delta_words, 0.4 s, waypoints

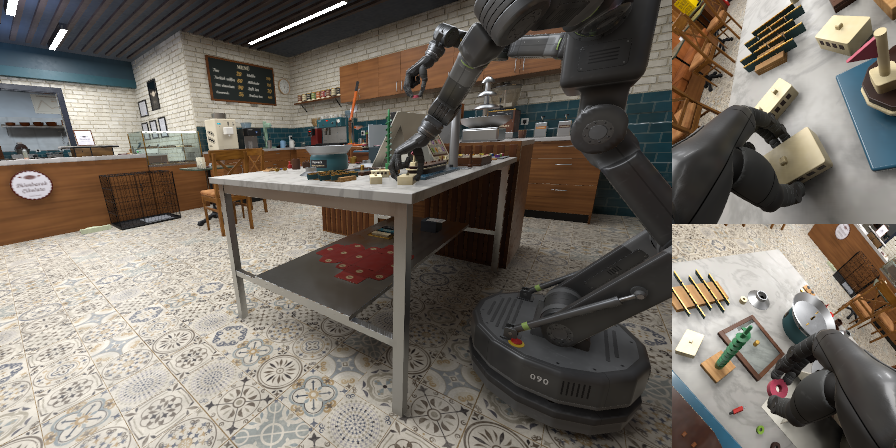R 328 -179 1258, 0 100 -1, -93 0 37, 17, tips 15 27 125, 24 58 126, 6 61 125, -10 43 56, -22 42 51. L 226 113 939, 0 100 0, 91 0 -41, 47, tips 15 -15 124, 23 -78 125, 6 -75 126, -10 -40 66, -22 -39 59. Base. Camera 934, -1 27 96, 100 4 0

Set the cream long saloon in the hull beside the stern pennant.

R right 0 close 15t502512497i499493498m500495498r500500500l500500500 L right 0 close 19t500486498i500508499m500506498r500500495l501499496 B500500500
